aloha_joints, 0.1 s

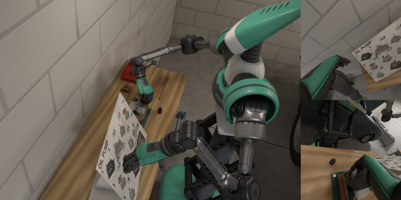R joints 54 41 -65 86 100 -87 -92, 406 -135 86, 0 0 -100, -63 78 0, 3, tips 16 35 124, 16 62 124, 7 44 67, -9 40 60, -21 40 54. L joints 2 57 41 118 66 -101 4, 373 466 342, 0 0 -100, -100 0 0, 96, tips 15 12 123, 21 -106 124, 4 -106 125, -13 -107 122, -28 -104 102. Torso joints 370. Base. Camera 390 1023 1132, 0 -74 -67, -99 -9 11
[0.030, 0.987, 0.716, 2.054, 1.154, -1.767, 0.068, 1.00, 0.015, 0.012, 0.123, 0.021, -0.106, 0.124, 0.004, -0.106, 0.125, -0.013, -0.107, 0.122, -0.028, -0.104, 0.102, 0.950, 0.723, -1.136, 1.506, 1.750, -1.521, -1.597, 0.03, 0.016, 0.035, 0.124, 0.016, 0.062, 0.124, 0.007, 0.044, 0.067, -0.009, 0.040, 0.060, -0.021, 0.040, 0.054, 0.370, 0.000, 0.000, 0.000]

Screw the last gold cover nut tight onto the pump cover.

[0.030, 0.987, 0.716, 2.055, 1.154, -1.767, 0.068, 1.00, 0.015, 0.012, 0.123, 0.021, -0.106, 0.124, 0.004, -0.106, 0.125, -0.013, -0.107, 0.122, -0.028, -0.104, 0.102, 1.036, 0.580, -1.211, 1.361, 1.704, -1.773, -1.970, 0.02, 0.015, 0.036, 0.124, 0.016, 0.063, 0.124, 0.007, 0.044, 0.074, -0.010, 0.040, 0.066, -0.021, 0.039, 0.059, 0.370, 0.000, 0.000, 0.000]
